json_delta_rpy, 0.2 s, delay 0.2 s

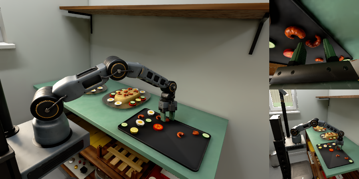R 545 -347 28, -15 -21 -97, 82 -57 -1, 47. Base. Camera -196 -584 495, 78 51 -38, 57 -82 8

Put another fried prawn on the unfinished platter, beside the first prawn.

{"arm": {"position": {"x": 0.2, "y": 0.0, "z": -0.8}, "rotation": {"roll": 0.0, "pitch": 0.0, "yaw": -0.5}, "grip": 0.44}}
